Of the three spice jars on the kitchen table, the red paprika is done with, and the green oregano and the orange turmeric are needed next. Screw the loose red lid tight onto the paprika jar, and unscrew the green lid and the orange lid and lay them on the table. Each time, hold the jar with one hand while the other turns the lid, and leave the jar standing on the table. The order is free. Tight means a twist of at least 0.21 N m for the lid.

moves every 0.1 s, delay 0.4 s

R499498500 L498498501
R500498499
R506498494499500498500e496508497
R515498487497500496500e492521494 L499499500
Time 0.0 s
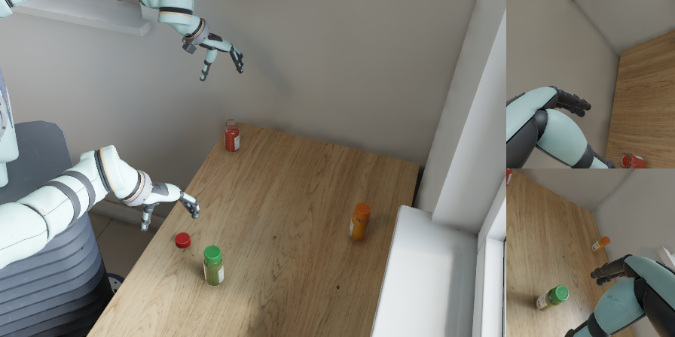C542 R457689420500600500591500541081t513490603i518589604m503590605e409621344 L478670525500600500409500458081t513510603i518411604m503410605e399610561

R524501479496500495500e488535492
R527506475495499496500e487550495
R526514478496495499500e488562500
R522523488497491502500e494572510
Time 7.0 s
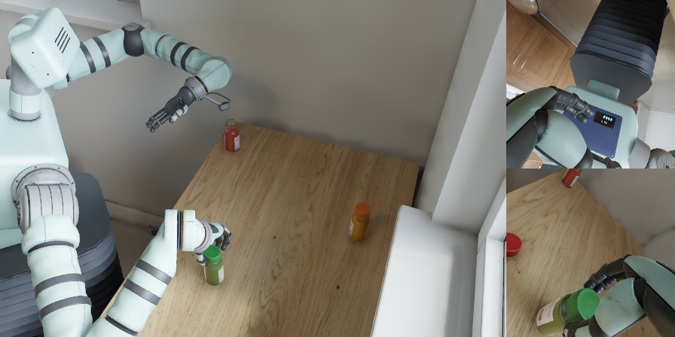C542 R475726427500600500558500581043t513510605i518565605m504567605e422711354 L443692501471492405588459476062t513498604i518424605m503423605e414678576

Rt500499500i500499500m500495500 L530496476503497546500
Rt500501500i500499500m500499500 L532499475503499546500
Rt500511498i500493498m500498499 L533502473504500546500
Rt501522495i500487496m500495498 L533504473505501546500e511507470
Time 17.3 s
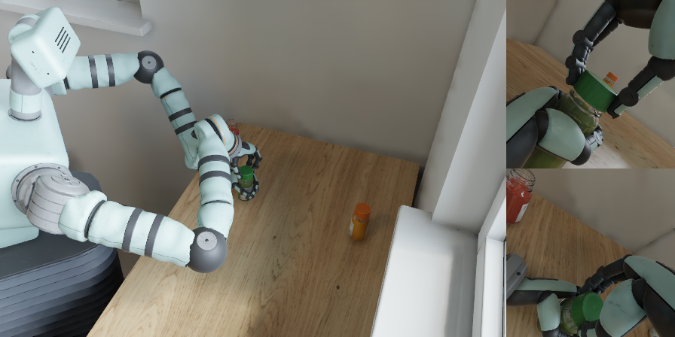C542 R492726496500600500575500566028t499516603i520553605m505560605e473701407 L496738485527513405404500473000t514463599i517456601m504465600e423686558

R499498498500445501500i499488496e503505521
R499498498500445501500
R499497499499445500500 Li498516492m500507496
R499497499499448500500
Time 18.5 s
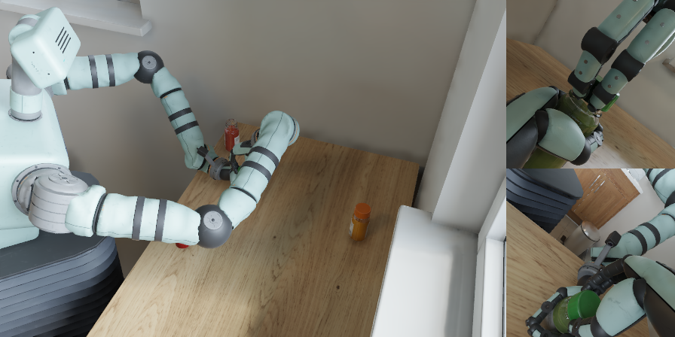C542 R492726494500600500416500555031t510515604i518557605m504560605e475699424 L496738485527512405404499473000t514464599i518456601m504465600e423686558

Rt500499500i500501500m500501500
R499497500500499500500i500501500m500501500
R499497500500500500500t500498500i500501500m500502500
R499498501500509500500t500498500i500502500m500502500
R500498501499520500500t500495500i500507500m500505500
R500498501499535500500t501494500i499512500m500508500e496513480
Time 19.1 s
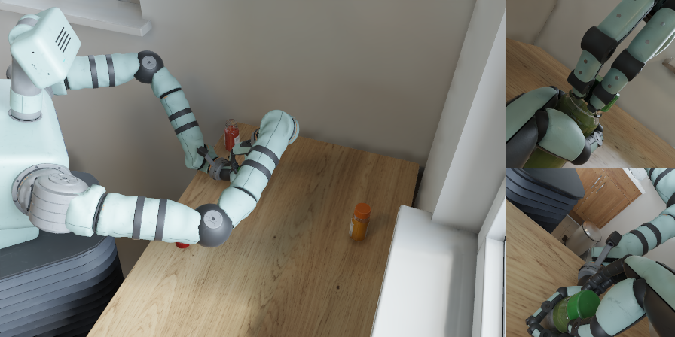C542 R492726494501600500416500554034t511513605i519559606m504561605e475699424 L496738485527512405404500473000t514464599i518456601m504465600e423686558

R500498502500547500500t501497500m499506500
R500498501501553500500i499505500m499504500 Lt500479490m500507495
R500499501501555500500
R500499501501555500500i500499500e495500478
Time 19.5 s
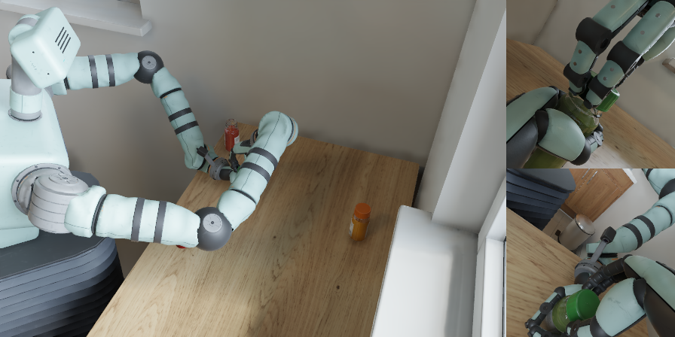C542 R492725494500600499429501571042t511510605i519564606m504565605e474702419 L496738485527512405404500473000t514464599i518456601m504465600e423686558

R499498501500555500500t501500500
R499499501500555500500
R499499500500554499500e505490509
R500498500500555499500
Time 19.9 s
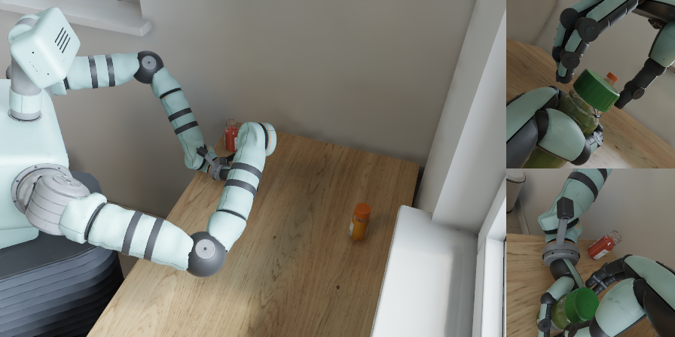C542 R493725494500600499502501600050t512508605i518571606m504570605e471703406 L496738485527512405404500473000t514464599i518457601m504466599e423686558

R500498501500555499500
R500498501500554499500
R499498500499551500500
R499497500499540499500
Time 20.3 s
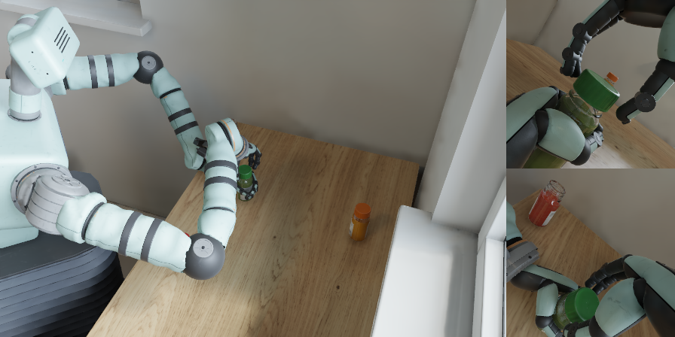C542 R493725494499600499575502566050t513508605i518571606m503570605e473698408 L496738485527512405404500473000t514464599i518457601m504466599e423686558

R500497500499528499500
R499498499499515500500
hold
R499498500
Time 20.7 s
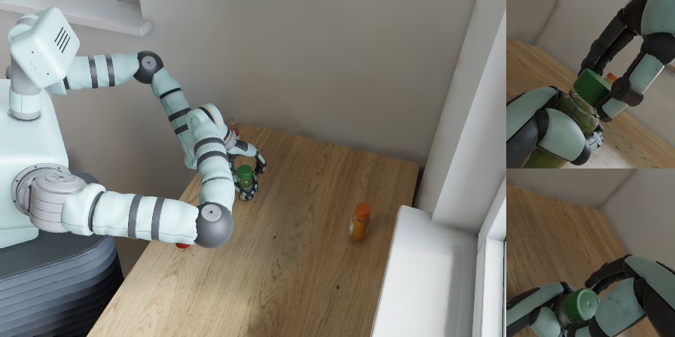C542 R493725495499600501600501494050t513508605i518571606m503570605e477686422 L496738485527512405404500473000t514464599i518457601m504466599e423686558

Lt500480491
Rt500503500i500498500m500497500
Rt500505500i500496500m500495500
Ri500496500m500495500
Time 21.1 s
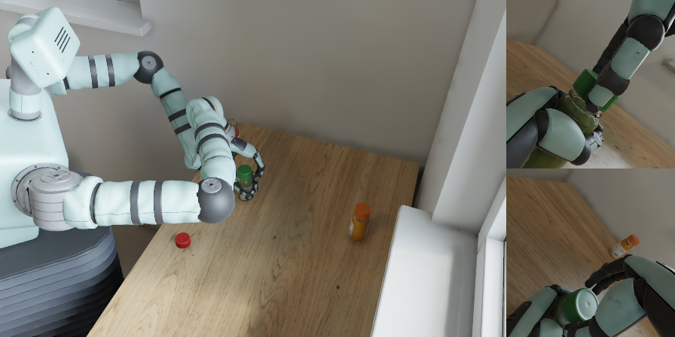C542 R493725494500600501597501475050t513508605i518571606m503570605e477682425 L496738485527512405404500473000t514464599i518457601m504466599e423686558

Rt500505500i500495500m500495500
R499498500500499500500t500504500i500495500m500495500
Rt500499500i500495500m500495500
Ri500494500m500495500
Ri500494500m500495500
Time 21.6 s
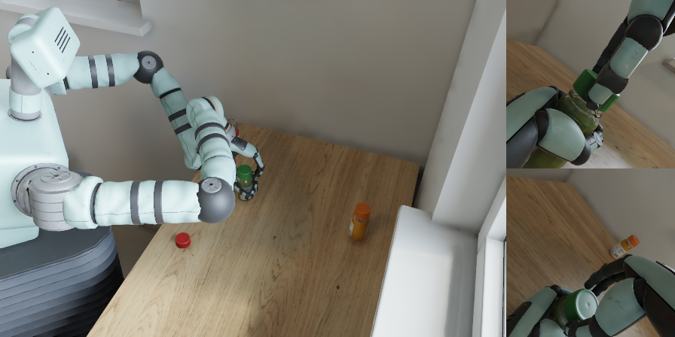C542 R493725494499600500597501476042t513512605i518567606m504566605e477682425 L496738485527512405404500473000t514464600i518457601m504466599e423686558

R498498500500498500500i500494500m500494500
R498498500500491500500t500504499i500497499m500499499
R498499501500481500500t501511499i500493498m500497499
R498499501500468500500t501518497i499488496m500495497
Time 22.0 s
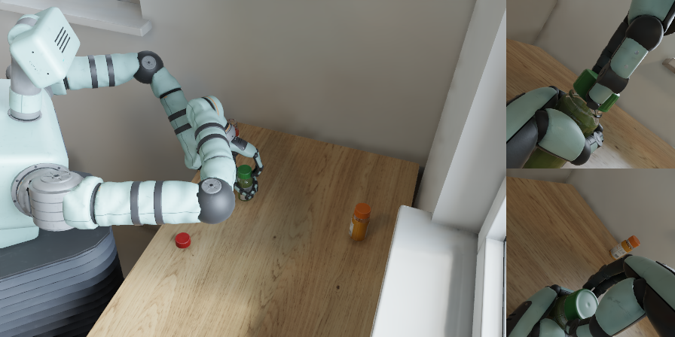C542 R493725494499600500597501477036t513511605i518561606m504560606e477682425 L496738485527512405404500473000t514464600i518457601m504466599e423686558

R498499500500456500500t501519496i499486496m500493497
R498499500500450500500t501519496i499485496m500492497e491535467
R498498500501448500500t500519496
R498498500501447500500m501492498
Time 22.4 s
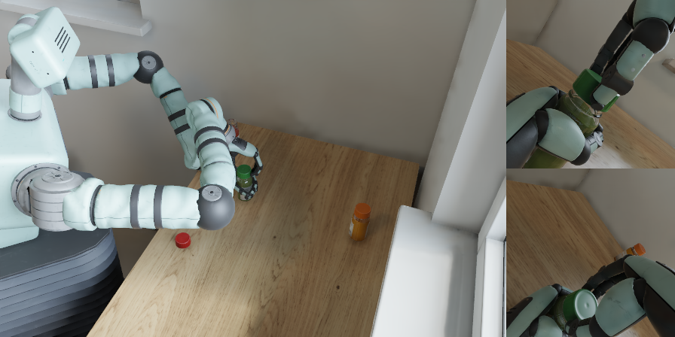C542 R493725495499600500600501497033t513513604i518560606m503559605e476689419 L495738485527512405404500472000t514464600i518457601m504466599e423686558

R498498500500447500500
R499499500501447500500e495514496
R499499500501448501500
R498498499500448501500
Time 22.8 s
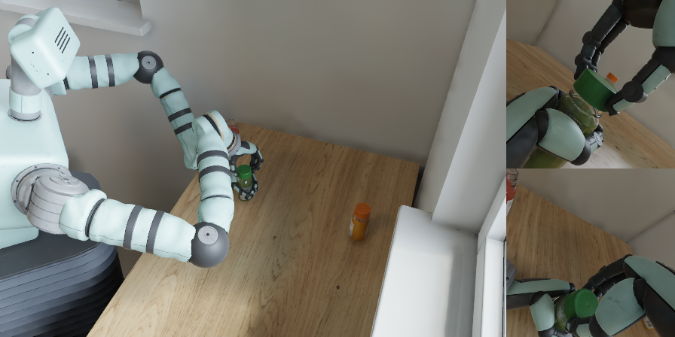C542 R493725495499600499575501566032t513514604i517559605m503558605e473700406 L495738485527513405404500472000t514464600i518457601m504466599e423686558

R498498500500447500500e505503526
R499498500500447500500
R499498500500449501500
R499497500499456501500
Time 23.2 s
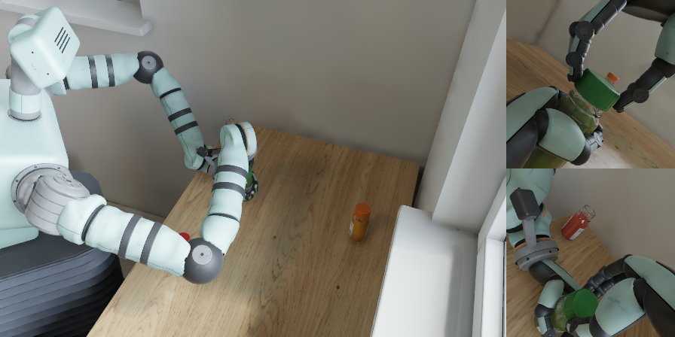C542 R492725495500600499505501600032t513514604i517559605m503558605e472704407 L496738485527513405404500472000t514464600i518457601m504466599e423686558

R498496500499465500500
R499495500499479499500
R499495500499491500500
hold
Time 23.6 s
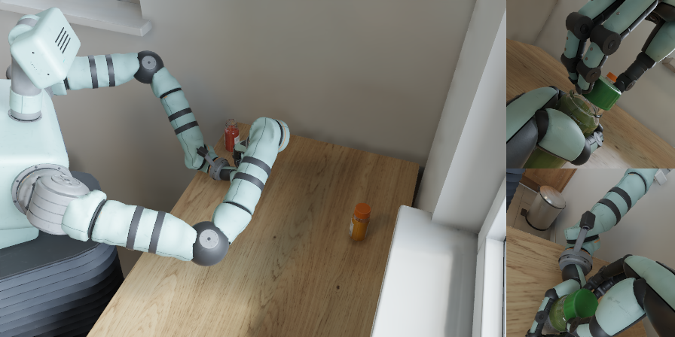C542 R492724494500600500434500575032t513514604i518559605m503558605e475701421 L496738485527513405404500473000t514464600i518457601m504466599e423686558

hold
R499499500500500499500
hold
hold
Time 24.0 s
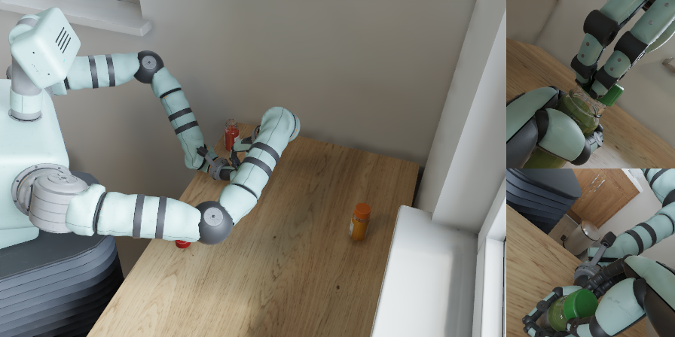C542 R492723494500600500416500555032t513514604i518559605m503558605e475697425 L496738485527513405404500473000t514464600i518457601m504466599e423686558

R499492499500502500500 L499499500t499485494i498513494m500505497
R499486497500505500500 L499498500t499495498i499504498m500502499
R500481490500513500500 L499497501t500501500i500499500m500499500
R500480481500524500500 Lt500501500i500499500m500498500
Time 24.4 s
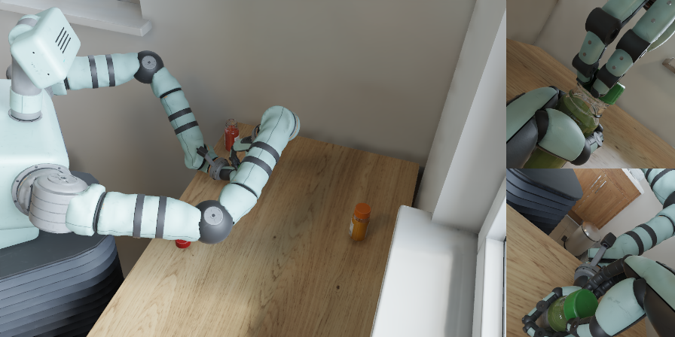C542 R492723494501600500416501554032t513514604i518559605m503558605e475698425 L496738485527512405404500473000t514464600i518457601m504466599e423686558

R501488469500538501500e492506449 L498497500t500501500i500499500m500498500
R502498459500548501500e484511435 Lt499501500i500499500m500498500
R502511455500552500500e476510430 Lt499507502i500492502m500489503
R502522457500554500500e469506434 Lt499517503i500481503m500473504
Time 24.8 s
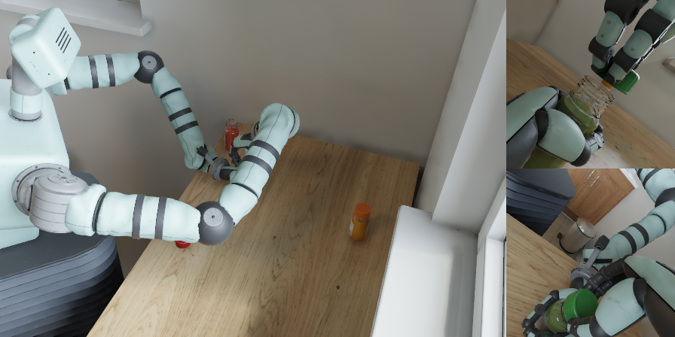C542 R493717491501600500425501567032t513514604i518559605m503558605e475695416 L496738485527512405404500473000t514466600i518455601m504465599e423686559

R502530460500555500500e466501442 Lt499528503i501471503m500468504
R501535462500554500500e468497453 Lt499531502i499469501m500473503
R501537466500549500500e474498467 Lt500518501i499483501m499482502
R502536471500543500500e481503480 Lt500506500i499496500
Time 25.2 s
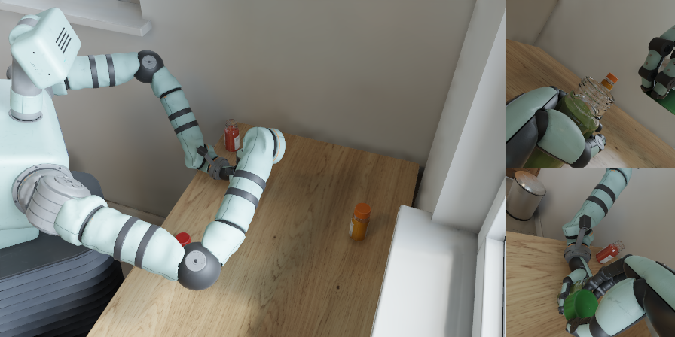C542 R494720473500600499489501599032t513514604i518559605m503558605e465698386 L496738485527512405404500473005t513471601i519449602m504458601e423686559

R501532479500532500500t499519496 Li500504500
R500527487500519500500 Lt500498500i500504500
R500518494500509500500
R499510499
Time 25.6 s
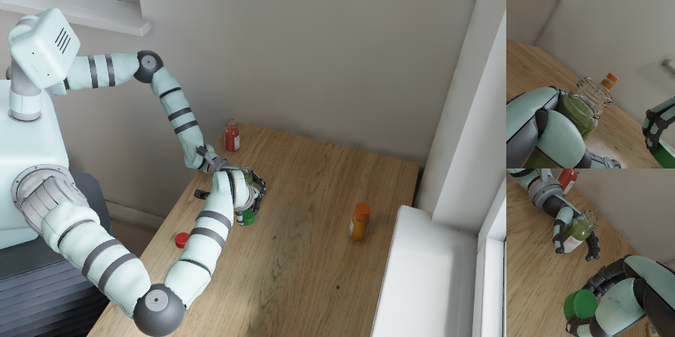C542 R495735458499600499562501578032t513514604i518558605m503558605e453697370 L496738485527512405404500473065t513500604i518419605m504426605e423686559

hold
R499500500499500499500t502520496
hold
hold
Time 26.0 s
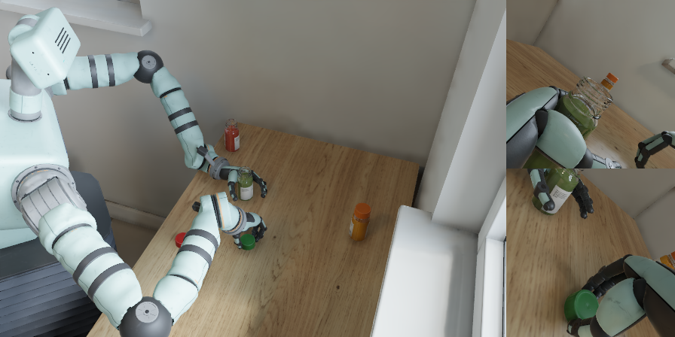C542 R495746452499600500580501560032t511514604i518558605m503558605e450701369 L496738485527512405404500473062t513498604i518423605m503424605e423686559

Rt502515498i500490498m500495499 L498498503
R499498501t501505499i500497499m500498499 L496497509
R499498501500499500500t500499500i500501500m500501500 L493496520e495495512
Rt500499500m500501500 L490494530e492492519
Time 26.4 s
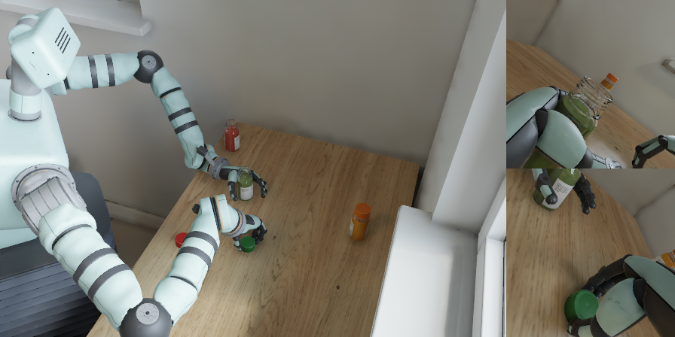C542 R495747452500600500580501560032t511514604i518558605m503558605e450702369 L496738485527512405404500473062t513498604i518423605m503424605e423686559

Rt500499500i500502500m500502500 L488494534e488492523
R499497500t500498500i500502500m500503500 L489494535e487494523
R499495500t500495500i500508500m500508500 L491494528e489495518
R499492500t501493500i500510500m500510500 L493496518e493498511
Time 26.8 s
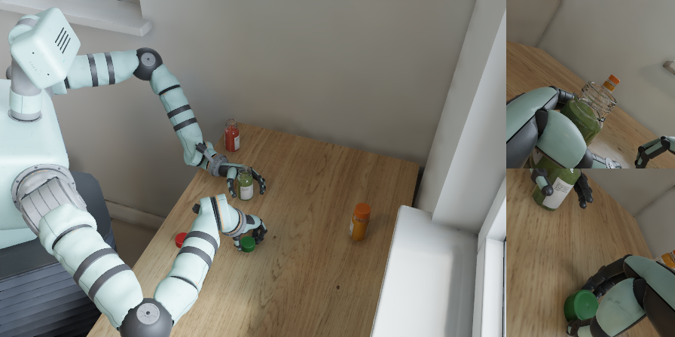C542 R495747453499600500580501560035t511512604i518559605m503559605e450702369 L494737491527512405404500472062t513498604i518423605m503424605e421683564

R499488500t501496500 L496497509e497500505
R498484500t502500500 Le500501500
R499484504500499500500t501502500
R499483509500498500500
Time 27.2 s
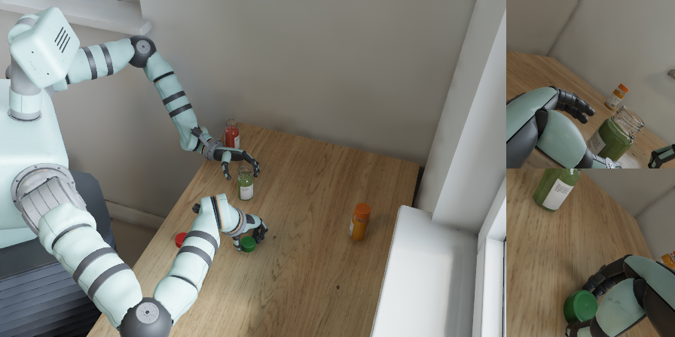C542 R495746453499600500580501560043t511509604i518564606m503564606e450701369 L490735505527512405404500472062t513498604i518423605m503424605e416680573

R498476518500497500500m501500500
R497467528500495500500
R496461536500493500500
R496458542500491500500
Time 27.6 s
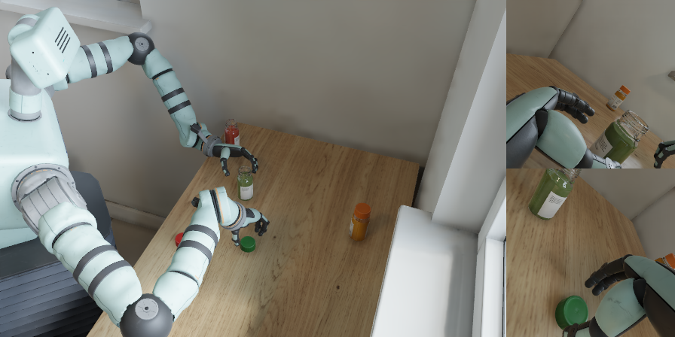C542 R495740454499600500579501561051t512507604i518571605m503570605e452697370 L490735506527512405404500473062t513498604i518423605m503424605e416680573

R496463547500490500500
R496470549500491500500
R496482547501492500500
R496492542501492499500
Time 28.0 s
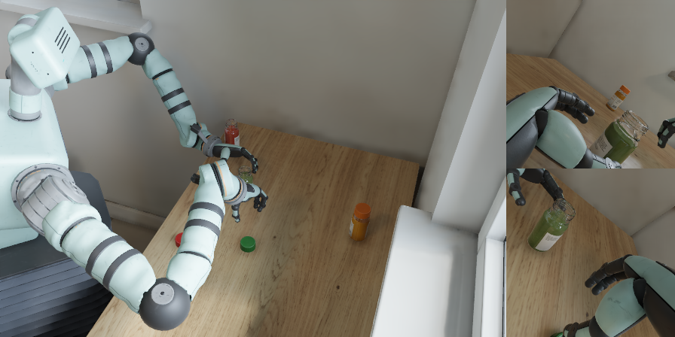C542 R495726467499600499573501568050t512508604i518571605m504570605e463695382 L490735506527512405404500473062t513498604i518423605m503424605e416680573

R496499531501494499500e508511531 L499498500
R497502518501497500500
R498501508501498500500
hold
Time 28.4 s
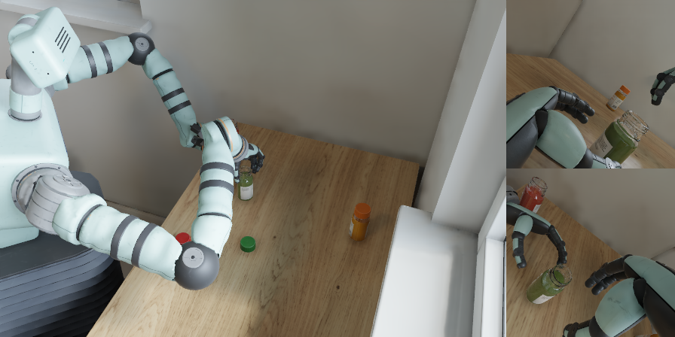C542 R493716487499600499564501577050t512508604i518571605m504570605e472695401 L490735506527512405404500473062t513498604i518423605m503424605e416680573

hold
R498504501t500503500i500497500m500497500
R497510503t500506500i500495500m500495500
R498516503m500495500
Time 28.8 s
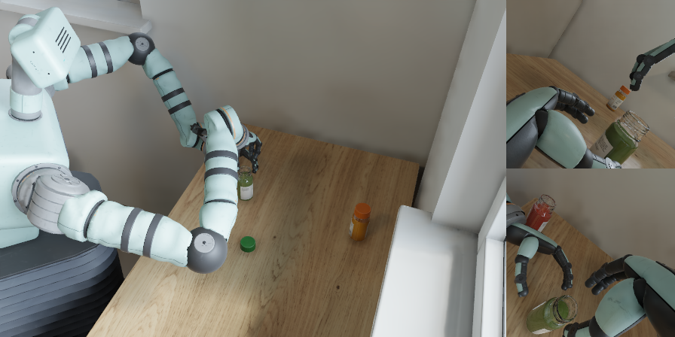C542 R493716495499600499560501580050t512508604i518571605m504570605e473697406 L490735506527512405404500473062t513498604i518423605m503424605e416680573

R498520502t500505500i500495500m500495500
R498517501t500504500i500495500m500495500
R498509500t500504500i500495500m500495500
R499503500t500504500i500494500m500495500
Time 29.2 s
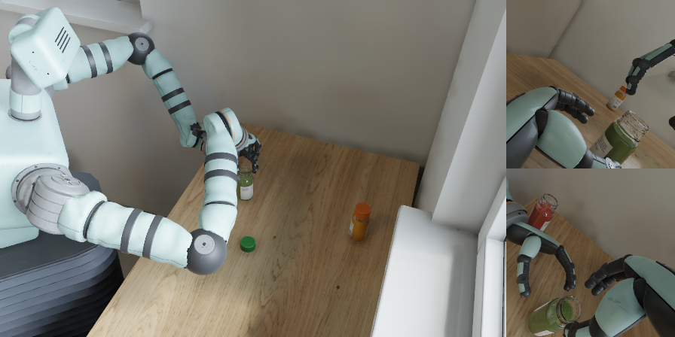C542 R492720495499600500559501580044t512511604i518567605m504567606e473700406 L490735506527512405404500473062t513498604i518423605m503424605e416680573

Rt500504500i500494500m500494500
Rt500504500i500494500m500494500
Rt500499500i500494500m500499500
Rt500504499i500497499m500498499
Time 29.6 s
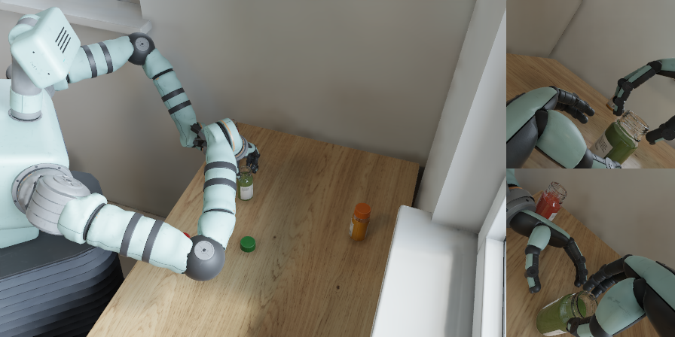C542 R492726496499600500559501580033t513516604i518562606m504561606e472703406 L490735506527512405404500473062t513498604i518423605m503424605e416680573

Rt501513497i499493498m500496498
Rt502520495i499491497m500494498
Rt501516497i499492498m500495499
Ri500491497m500494498
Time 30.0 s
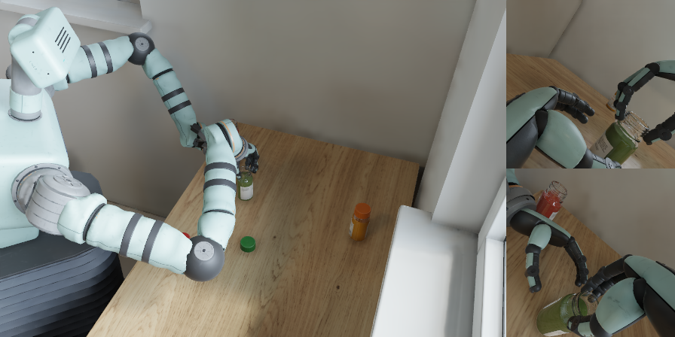C542 R492726496499600500560501580029t512516605i518557606m504558606e472703406 L490735506527512405404500473062t513498604i518423605m503424605e416680573

hold
hold
R498494498
R497490495500498500500
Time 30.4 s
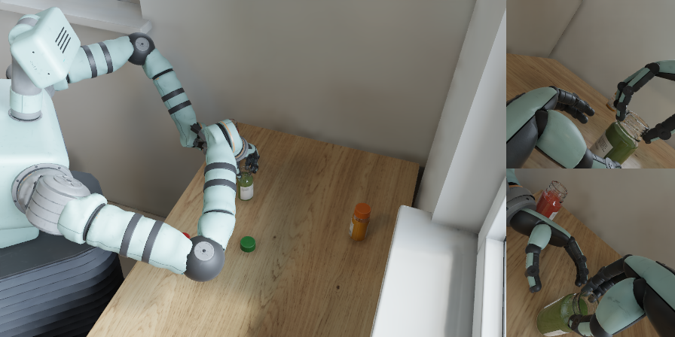C542 R492727496499600500560501580026t513518604i518557605m504558606e472703406 L490735506527512405404500473062t513498604i518423605m503424605e416680573

R495486486500494500500
R493484476500491500500
R490484463500486500500t501516496
R488485453500482500500t501518495i499490497m500493498e483493456
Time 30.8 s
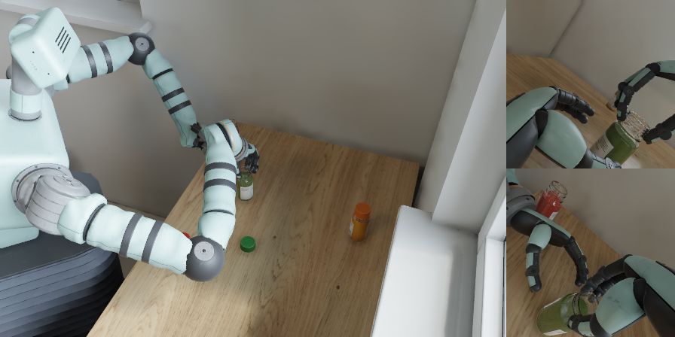C542 R492726495499600500559501581026t513518604i518556605m503558605e472702405 L490735506527512405404500473062t513498604i518423605m503424605e416680573

R487488447500479500500t502520495i499488497e476494451
R486492444499478500500t502521494e472492453
R485496443499478501500m501492497
R485500443499478501500i499487496
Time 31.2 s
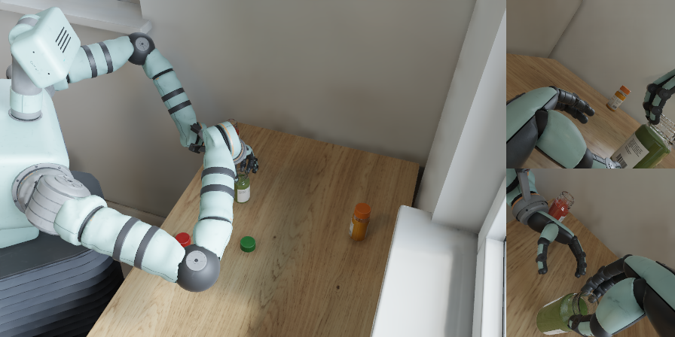C542 R489720483500600500545500590026t513518604i518556605m503558605e467698389 L490735506527512405404500473062t513498604i518423605m503424605e416680573

R485503444499477501500e466496466
R485506445499478501500e468505474
R487509449499480501500
R488512456499482500500
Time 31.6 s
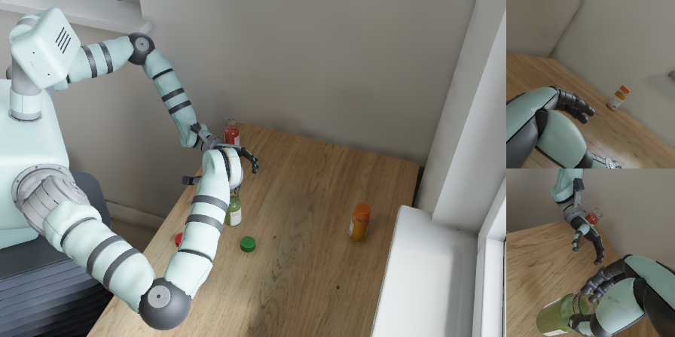C542 R483717458500600500514500599026t513519604i518556605m503558606e452693368 L490735506527512405404500473062t513498604i518423605m503424605e416680573

R490513468499487500500
R493512479498491501500
R496509489
R498506496
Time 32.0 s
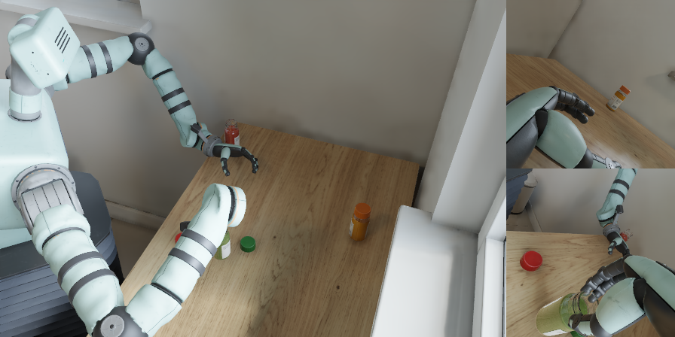C542 R478721435501600501483499598026t513519604i518556605m504558605e438698358 L490735506527512405404500473062t513498604i518423605m503424605e416680573

hold
hold
hold
R499500500500499500500t501515496i499490497m500494498 L492498504500499500500
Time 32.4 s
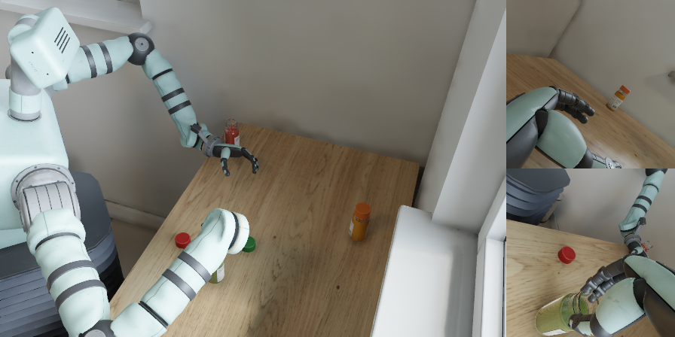C542 R475727427500600500472500596026t513519604i518556605m504558605e434700357 L490735506527512405404500473062t513498604i518423605m503424605e416680573

Rt500505499i500497499m500498499 L484497510500497500500
R499499500t500499500i500501500m500501500 L473495517500495500500
R499499500500499500500t500499500 L464494522500493500500e480492524
R499496500t500498500i500502500m500502500 L460494527500492499500e476492526
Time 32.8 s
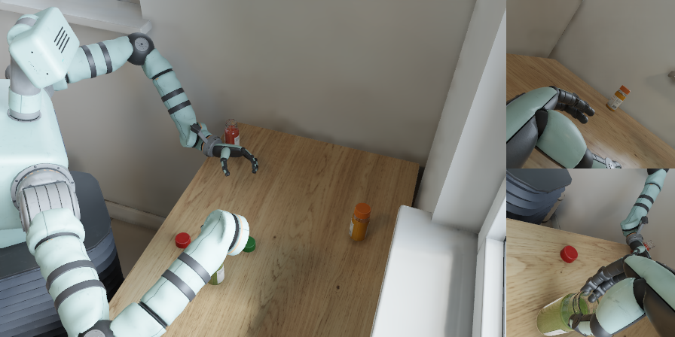C542 R475727427500600499472500596026t513519604i518556605m504558605e434700357 L489735506527512405404500472062t513498604i518423605m503424605e415680574

R499492500t500498500i500502500m500503500 L460495531499491499500e471495528
R499487500t500495500i500507500m500506500 L465497536499491500500e465502530
R498485501t500490500i499512500m500511500 L471499541500491500500e460506530
R495486504t500490500i499513500m500511500 L476501546500491499500e463503524
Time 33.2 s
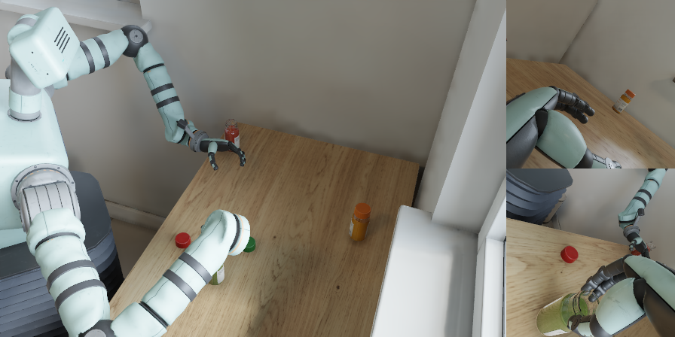C542 R475727427500600500470500595029t513517604i519558605m503559605e435699357 L477734514536513408407500463062t513498604i518423605m503424605e406676584

R492487507500499499500t500493500 L481503548499491499500e467501518
R486487515500498500500 L492503543499491500500e470506515
R480486525500496500500 L504502538500491500500e481507509
R474490533500494500500 L517501532500491500500
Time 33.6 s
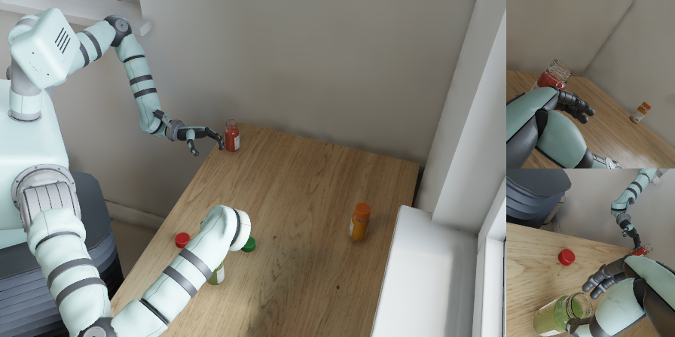C542 R475722428500600500470500595044t513510604i518567606m503567605e436696357 L464733531549513414413500450062t513498604i518423605m503424605e390676597

R470498537500493500500 L527499524500492500500
R470512535501492500500e520507516 L526498515500494500500
R474524530501492501500e518522516 L518498508500496500500
R479531523501493500500e513530516 L509498503
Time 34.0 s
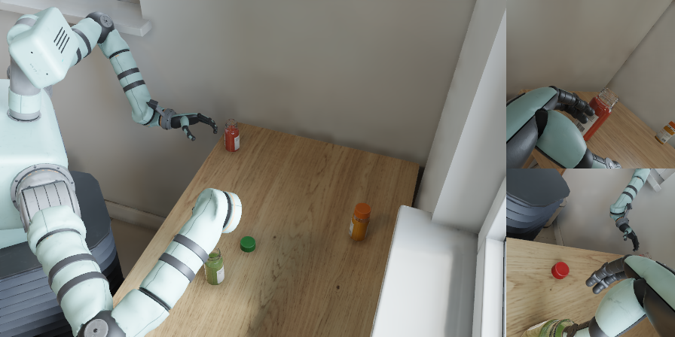C542 R469717436501600499466501594055t513505604i518573606m503573605e440691359 L463735550561512422421500439062t513498604i518423605m503424605e382678601

R484533517501494500500
R489527511501495500500 L499498500500499500500
R493517507501497500500
R497507503
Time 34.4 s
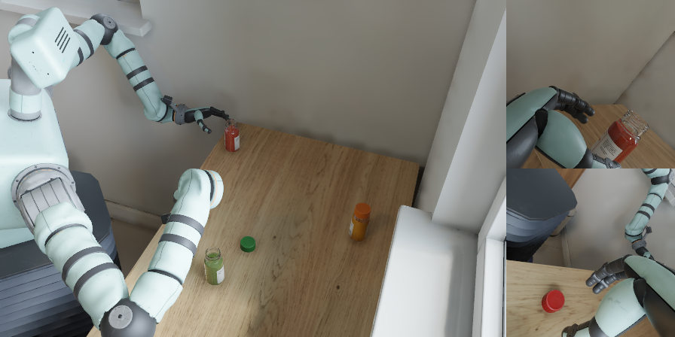C542 R457724450500600498455502589055t513505604i518573606m503573605e447697365 L473735556566512426426500433062t513498604i518423605m503424605e386678599

hold
R499499500
hold
R499500500t500504500i500498500m500497500 L500499498t500496500i500503500m500503500
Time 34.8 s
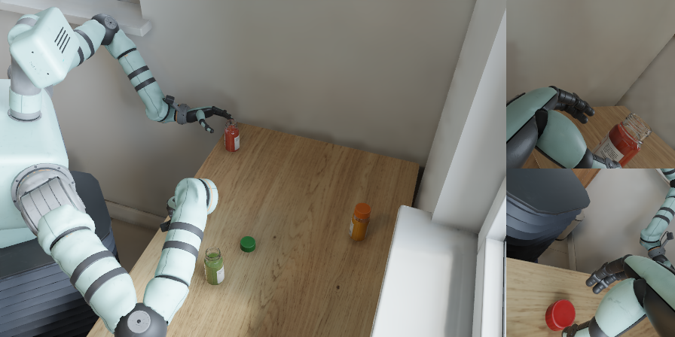C542 R453735455500600499450501586055t513505604i518573606m503573605e448705368 L473735556567512427426499432062t513498604i518423605m503424605e386678599

R499505500t500506500i500496500m500495500 L505500492t500494500i500505500m500505500
R500511499t500506500m500495500 L511501486t500494500i500505500
R500518499t500505500i500496500m500495500 L519502478t500494500i500505500m500505500
R500523500t500504500i500495500m500495500 L524503472t500495500i500505500m500505500e530509482
R499519500t500504500m500495500 L524503472t500495500i500505500m500505500e530508480
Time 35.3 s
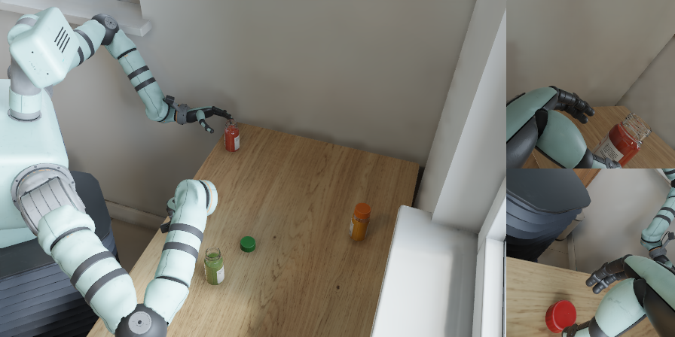C542 R454736455500600499450501587053t513507604i518573606m503572605e448706368 L474735556567512427426500432059t513497604i518425605m503425605e387679598

R499511499t500504500i500495500m500495500 L520502476t500495500i500505500m500505500e525508482
R499504500t500504500i500495500m500495500 L513501484i500505500m500505500
R499500500t500504500i500494500m500495500 L506500492t500496500i500505500m500505500
Rt500499500i500494500m500500499 L502498497t500496500i500505500m500506500
